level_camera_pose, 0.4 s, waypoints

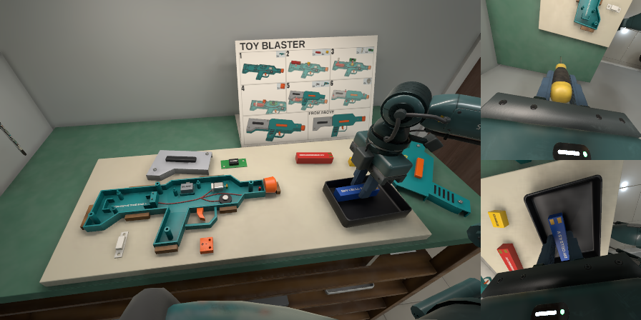R 272 402 338, 0 100 -1, 18 -1 -98, 23. L -443 160 353, 0 100 1, 12 1 -99, 29. Base. Head -19 43. Camera 460, 0 68 73, 100 0 0
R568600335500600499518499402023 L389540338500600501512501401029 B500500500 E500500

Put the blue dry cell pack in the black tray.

R568602334500600499518499402000 L389540338500600501512501401000
